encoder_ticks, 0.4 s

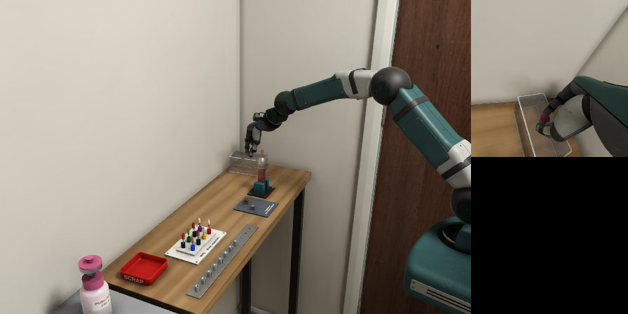R joints 5 42 73 26 27, 784 -31 80, 12 27 -96, 90 -44 -1, 5, tips 15 31 124, 16 59 125, 6 44 71. Torso joints 475. Camera -141 1071 661, 62 -69 -39, -74 -67 0
2102,2521,2875,2341,2357,5,15,31,124,16,59,125,6,44,71,475

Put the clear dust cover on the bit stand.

2089,2470,2806,2464,2328,0,15,33,124,16,57,125,6,43,71,475
